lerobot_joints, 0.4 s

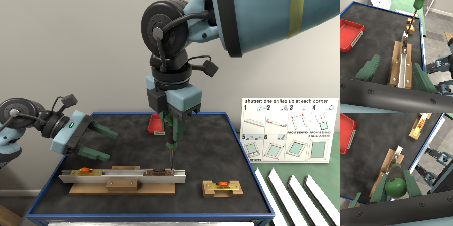R joints 151 7 -121 99 -40 69 118, 372 -4 235, 0 -1 -100, -77 -63 1, 33. L joints 51 55 -31 114 -70 73 -47, 404 174 142, 1 -83 -56, -100 0 -2, 70. Torso joints 505. Base. Head 0 38. Camera 117 0 483, 79 0 -61, 0 -100 0
{"right_j1.pos": 151.0, "right_j2.pos": 6.8, "right_j3.pos": -121.2, "right_j4.pos": 98.7, "right_j5.pos": -39.7, "right_j6.pos": 69.1, "right_j7.pos": 117.9, "right_grip.pos": 30, "left_j1.pos": 51.2, "left_j2.pos": 54.7, "left_j3.pos": -31.3, "left_j4.pos": 114.2, "left_j5.pos": -69.5, "left_j6.pos": 73.1, "left_j7.pos": -46.7, "left_grip.pos": 63, "t1.pos": 504.5, "forward.pos": 0.0, "left.pos": 0.0, "turn_left.pos": 0.0, "pan.pos": 0.1, "tilt.pos": 37.9}

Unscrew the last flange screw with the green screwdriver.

{"right_j1.pos": 144.6, "right_j2.pos": 10.3, "right_j3.pos": -113.8, "right_j4.pos": 100.1, "right_j5.pos": -48.6, "right_j6.pos": 73.1, "right_j7.pos": 93.7, "right_grip.pos": 1, "left_j1.pos": 51.8, "left_j2.pos": 54.8, "left_j3.pos": -31.0, "left_j4.pos": 114.6, "left_j5.pos": -69.4, "left_j6.pos": 73.2, "left_j7.pos": -46.3, "left_grip.pos": 63, "t1.pos": 502.0, "forward.pos": 0.0, "left.pos": -0.1, "turn_left.pos": 0.0, "pan.pos": 0.0, "tilt.pos": 37.9}
